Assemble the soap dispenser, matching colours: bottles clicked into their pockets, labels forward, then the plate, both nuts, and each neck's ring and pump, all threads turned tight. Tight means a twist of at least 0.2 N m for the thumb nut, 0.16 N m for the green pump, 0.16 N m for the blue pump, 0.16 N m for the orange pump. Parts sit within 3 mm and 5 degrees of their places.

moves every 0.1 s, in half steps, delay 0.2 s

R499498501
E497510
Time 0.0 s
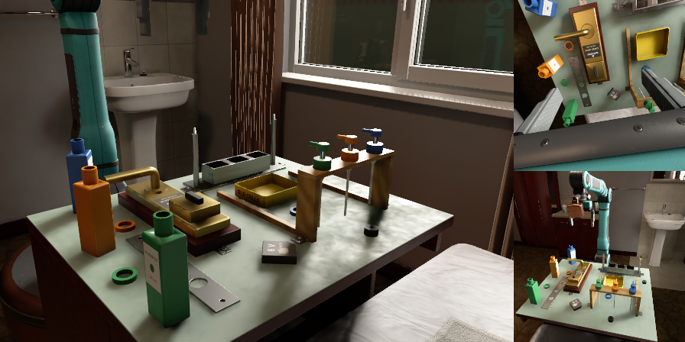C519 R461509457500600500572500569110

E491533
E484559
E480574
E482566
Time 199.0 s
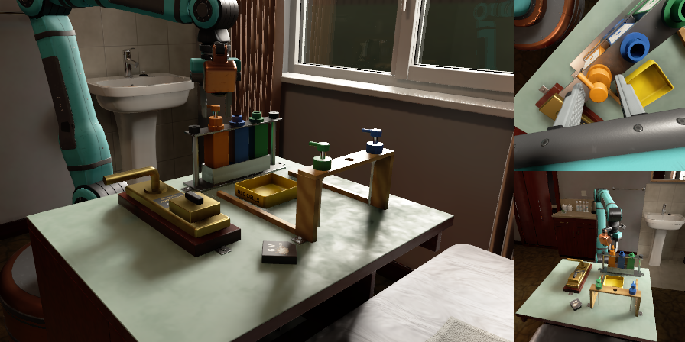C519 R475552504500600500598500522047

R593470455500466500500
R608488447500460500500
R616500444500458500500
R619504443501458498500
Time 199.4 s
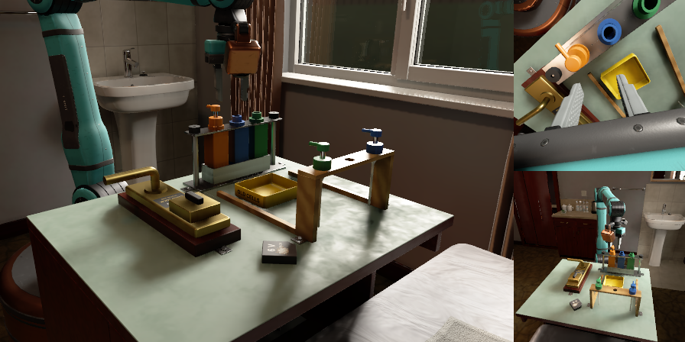C519 R489545497500600500593500538047

R620504440501456498500
R620504442501456498500
R620504440498456499500
R619504442498458499500
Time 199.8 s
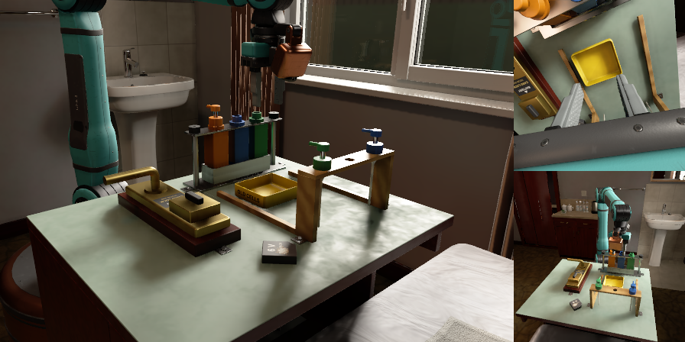C519 R509546487500600501580500560047

R619504442498458499500
R620504441500456500500
R619506441501456499500
R619506441502456499500
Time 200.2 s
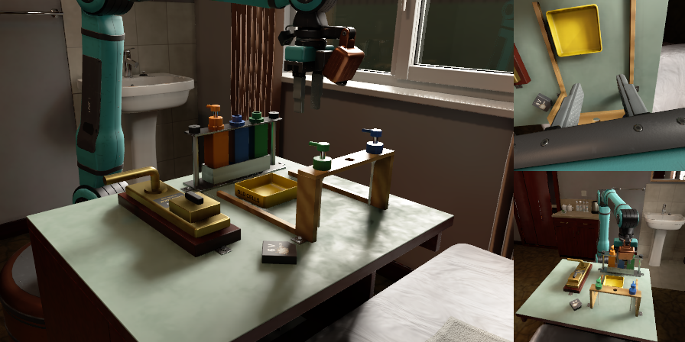C519 R530547477499600500562500578047

R614504443501458497500
R606504448499462498500
R585504459499470498500
R559504470499478498500
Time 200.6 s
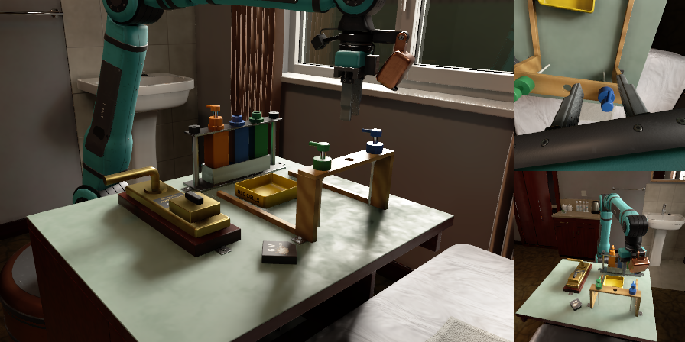C519 R550548467499600501541500591047

R530500484
hold
hold
hold
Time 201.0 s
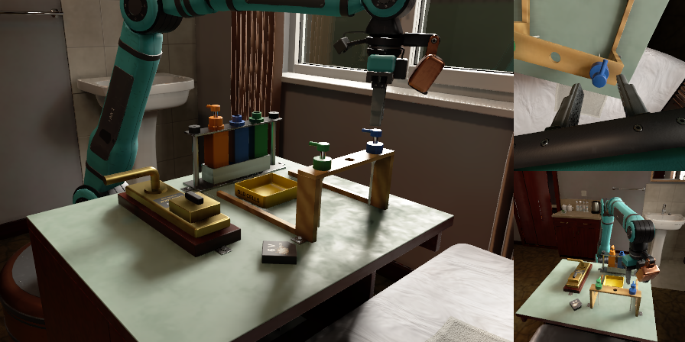C519 R558549464500600500532500595047

R498498501500500500500
hold
R497502499
R497512499
R497528499
R498546501
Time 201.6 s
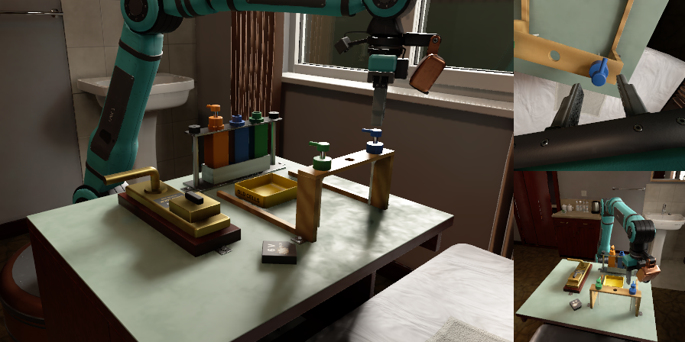C519 R558550464500600500532500595047

R496556501
R496560501
R496550499
R497536499
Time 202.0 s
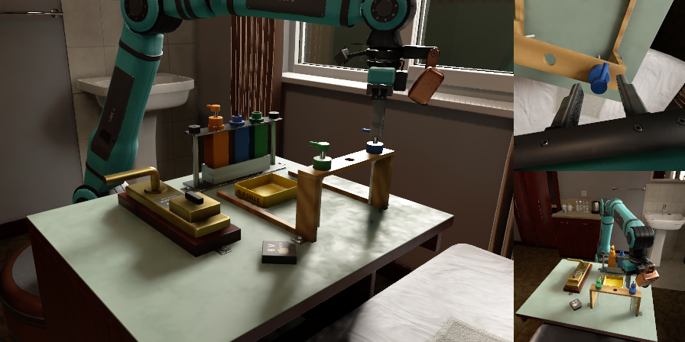C519 R558558464500600500532500595047

R497520499
R498508501
hold
hold
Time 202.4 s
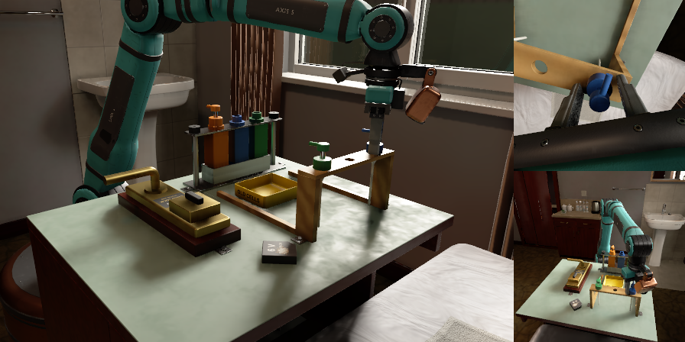C519 R558564463500600500532500595047

R498496501500500500460
R497496499500500500460
R497496499500500500460
R497496499500500500490
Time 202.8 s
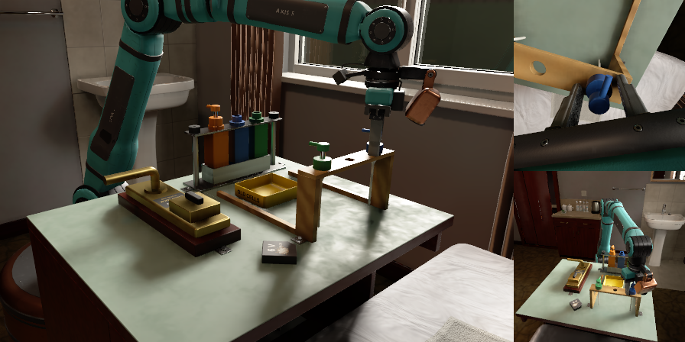C519 R558564463500600500532500595032

R496498501500500500490
R496498501500500500490
hold
hold
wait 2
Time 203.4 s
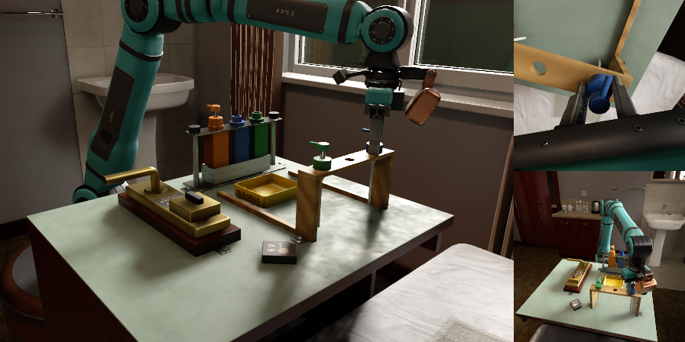C519 R558564463500600500532500595032

R498480501
R498460501
R498424501
R498396501
R497370499
R496360501
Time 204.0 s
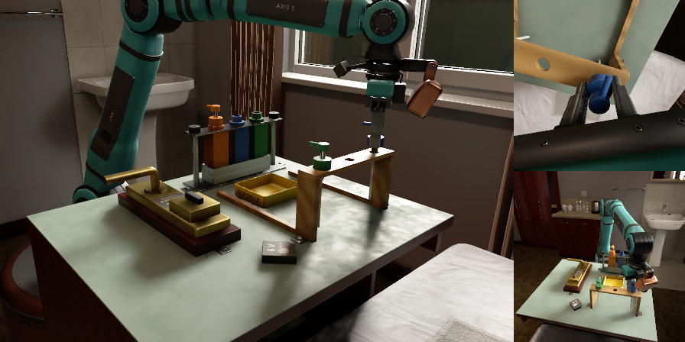C519 R558557463500600500532500595032

R491362505
R481374513
R457400529
R431426546
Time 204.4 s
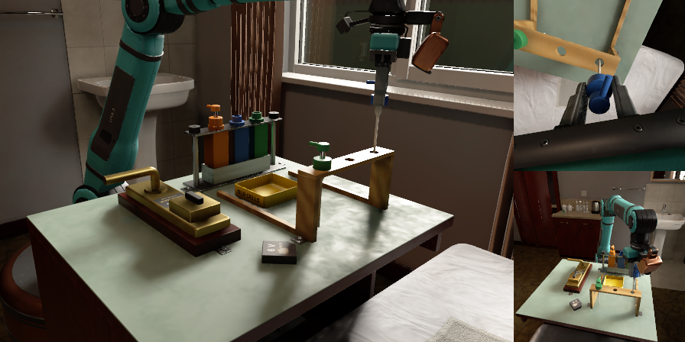C519 R558534464500600500532500595032

R406452565
R391470576
R384482581
R382484583500500500500
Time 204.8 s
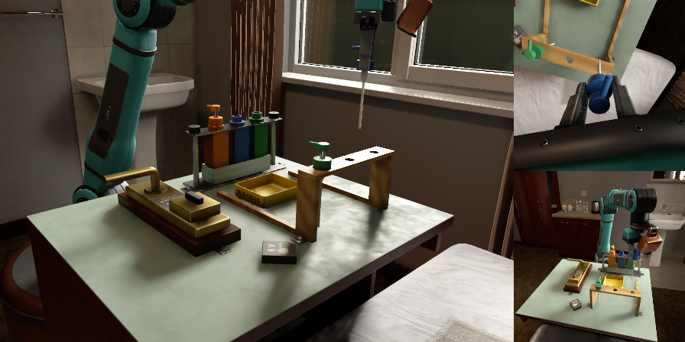C519 R547522472500600500532500595032

R382484583
R382484583
R380484584
R380484584
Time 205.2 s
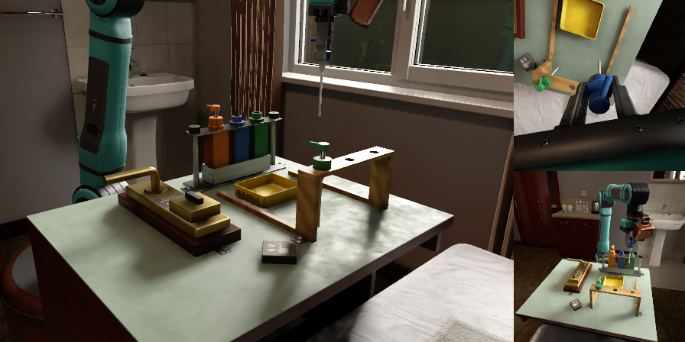C519 R527520486500600500532500595032

R380484584
R382486581
R384490581
R389498579
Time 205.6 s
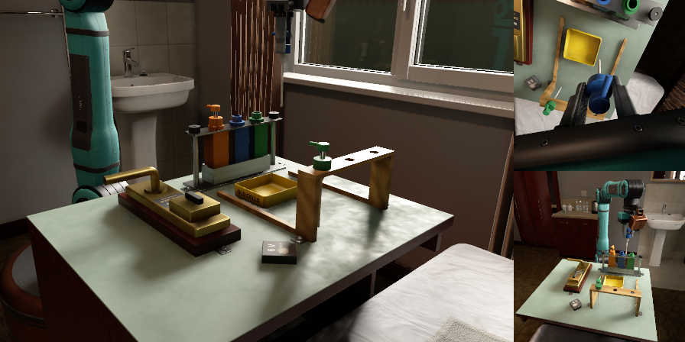C519 R507518500500600500532500595032

R407520564
R432546548
R461576528
R482596514
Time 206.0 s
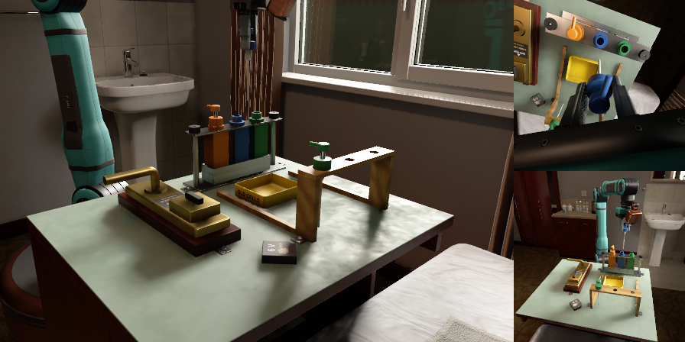C519 R490519512500600500531500595032

R493608504
R496612501
R496610501
R496604501
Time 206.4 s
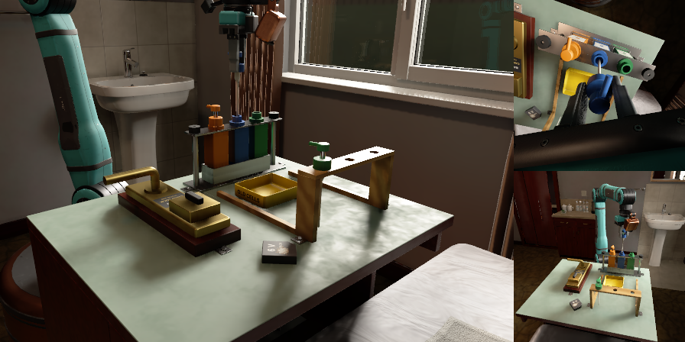C519 R487536515499600500531500595032

R499582503
R498558501
R498532501
R498514501
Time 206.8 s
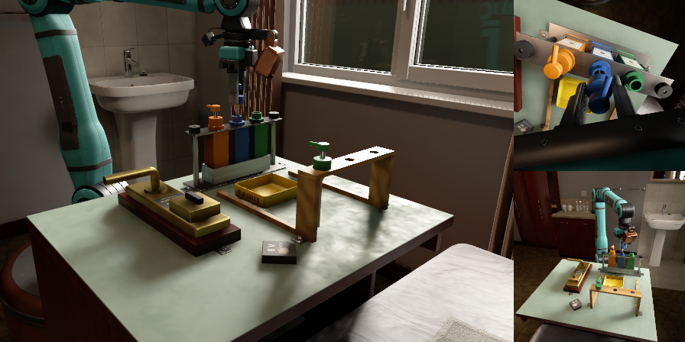C519 R486553515499600500531500595032

hold
hold
hold
R498500501
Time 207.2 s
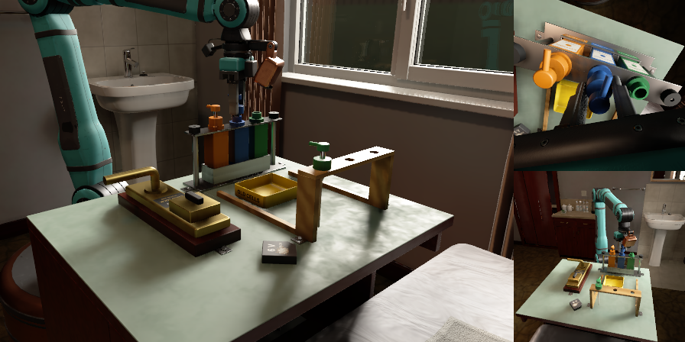C519 R486556515500600500531500595032

R499504503
R499512503
R499518503
R498518501
R498516501
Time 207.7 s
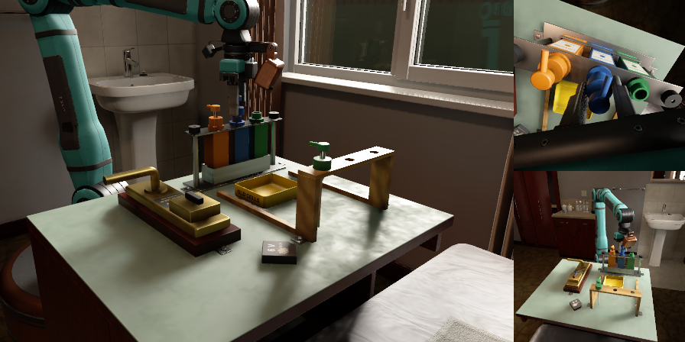C519 R487557515500600500531500595032

hold
hold
hold
R498502501499540498500
R498502501499582498500
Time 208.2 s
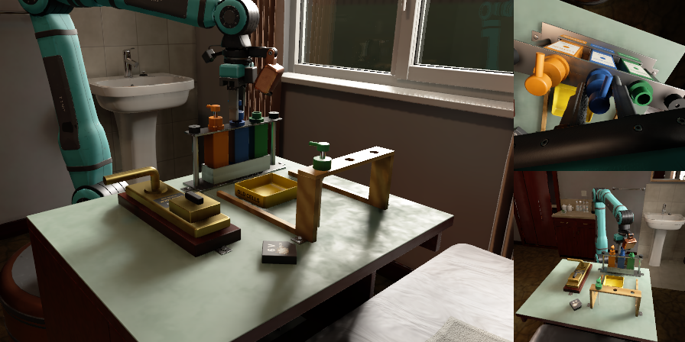C519 R486559515500600500532500595032

R498502501500614500500
R498502501500624500500
R498502501500626500500
R499502502500628500500
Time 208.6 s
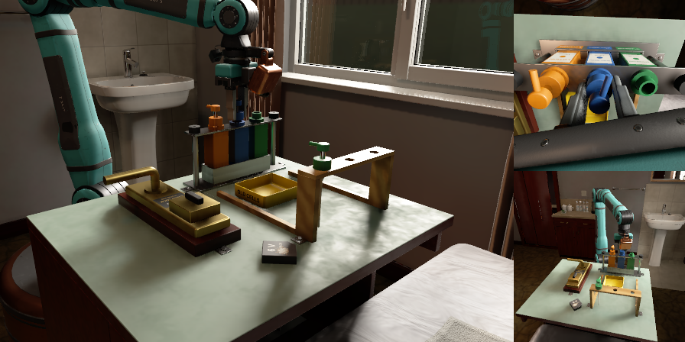C519 R486559515500600500570500572032

R499502502500628500500
R499502502499628502500
R500502502500628502500
R500502502500628500500
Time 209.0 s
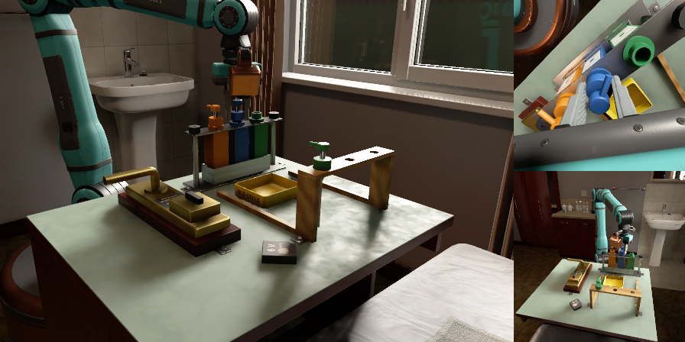C519 R486559515500600500600500506032

R500502502498628500500
R501502502500628500500
R500502500500628500500
R500502500500628500500
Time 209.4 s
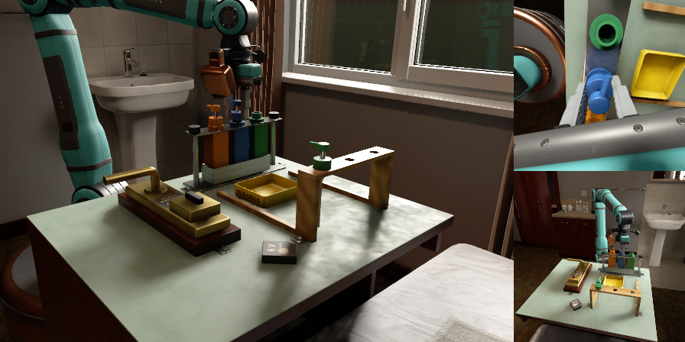C519 R486559515500600500578500437032

R499502502500628500500
R499502502500622500500
R500502502500588500500
hold
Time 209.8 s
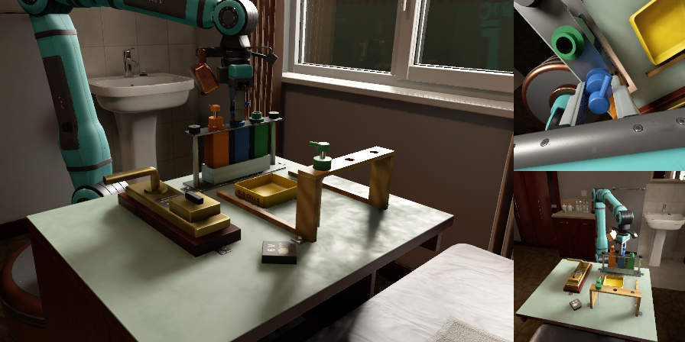C519 R486560515501600500515500401032

hold
hold
hold
R500502500500502502511
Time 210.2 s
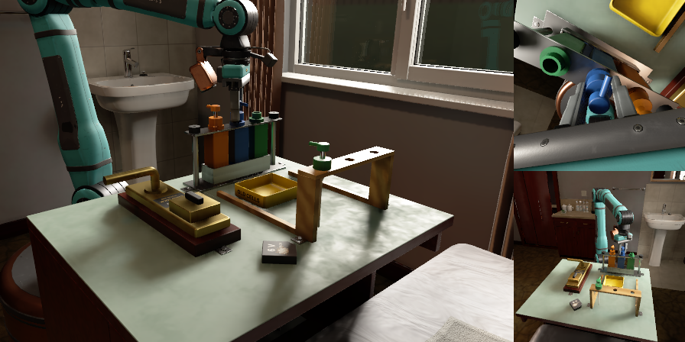C519 R486560515500600500486500401032

hold
hold
R498498502
R498488502
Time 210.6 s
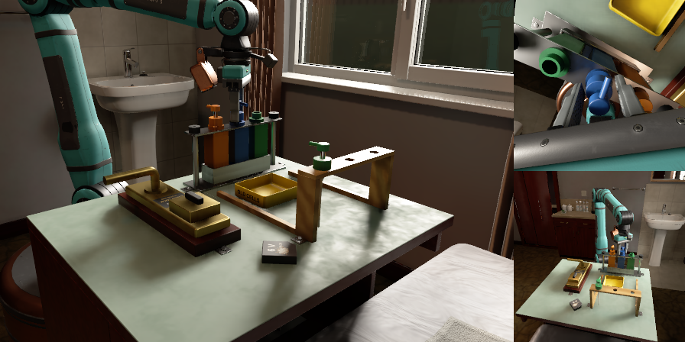C519 R487560515500600500485500401043

R498450502
R498412500500492498500
R496418501500454498500
R496450501500410500500
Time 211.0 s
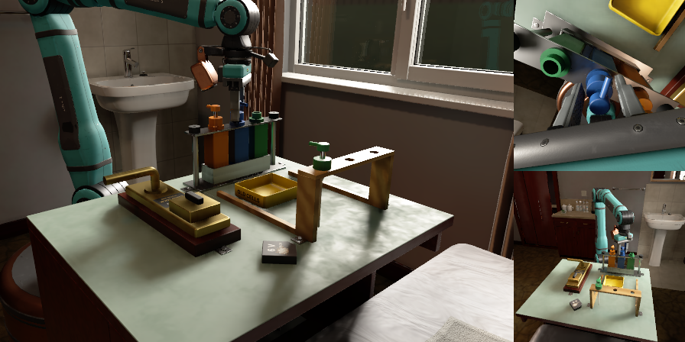C519 R487556515499600500485500401043

R498482500500378500500
R500496502500364500500
R498498501500360500500
R497498501500360500500
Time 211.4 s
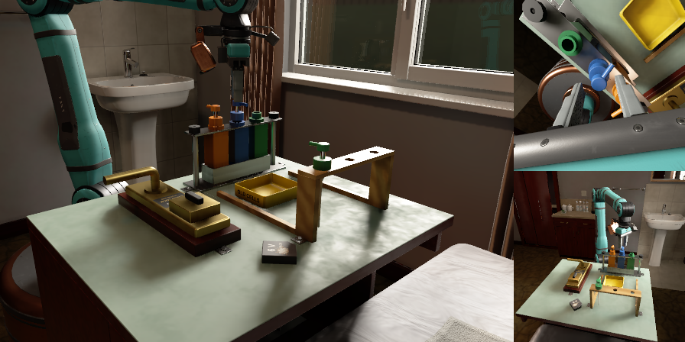C519 R486548515500600500535500406043

R497498500500360500500
R498498501500360500500
R498498501500360500500
R499498502500360500500
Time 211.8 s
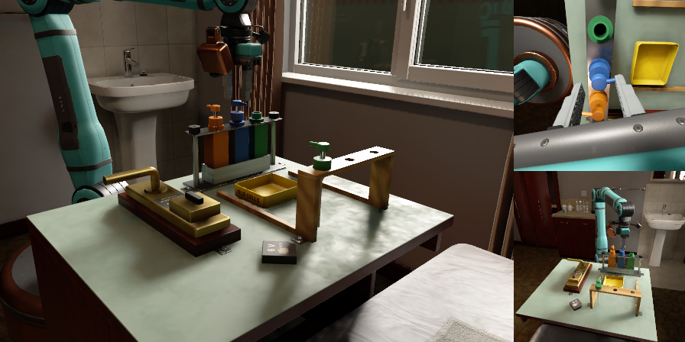C519 R486548515500600500592500462043

R498498502500360500500
R498498502500360498500
R497498501501360498500
R497498501501360498500
